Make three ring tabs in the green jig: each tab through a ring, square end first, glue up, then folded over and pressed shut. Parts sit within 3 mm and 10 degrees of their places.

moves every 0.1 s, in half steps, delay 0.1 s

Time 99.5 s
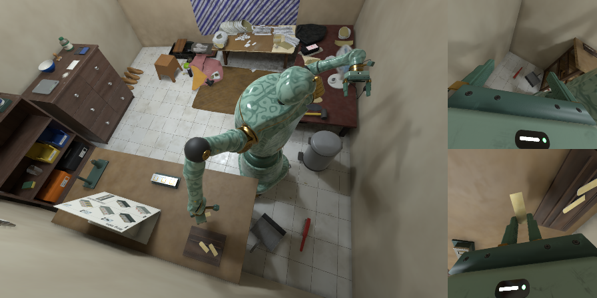C561 R428764297484599494525498403020e453647332 L649728442494545411401487500110e595741512

R442498589501574496500e482496527
R442500589501574496500
R442500589500574497500
R442498589499576499500
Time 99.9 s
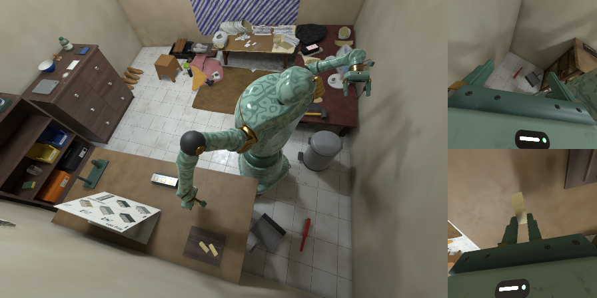C561 R414764318487599504463499407020e447646341 L649728442494545411401487500110e595741512

R443498587497576500500
R443498587499574499500
R443498587499574499500
R443498587500574500500
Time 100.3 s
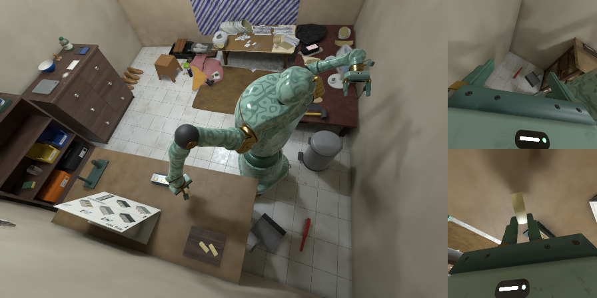C561 R403763335491599507423498436020e442647347 L649728442494545411401487500110e595741512

R443498587500574500500
R445498583499574499500
R450500574499576499500
R459502563499570499500
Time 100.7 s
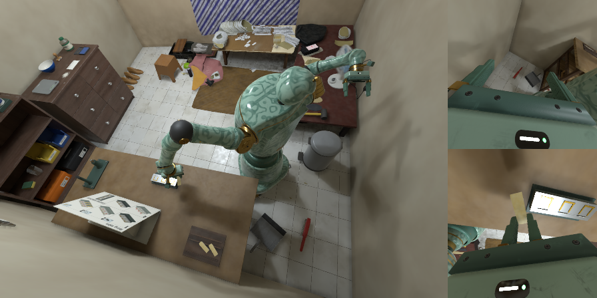C561 R390763356498600509400498495020e433651356 L649728442494545411401487500110e595741512

R467510549499544501500e477522506
R475518537501520501500e480522506
R486522520e483520506
R497522506500500500500e487516502
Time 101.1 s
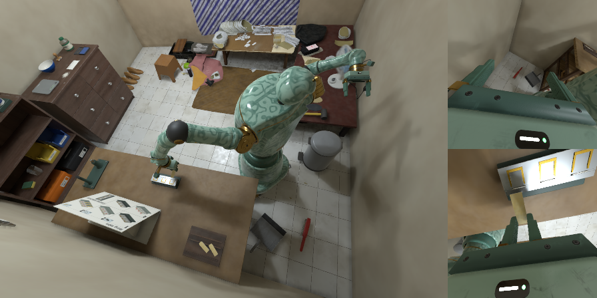C561 R383765365500600509403498524020e429656358 L649728442494545411401487500110e595741512

R500514500
hold
R500500500
hold
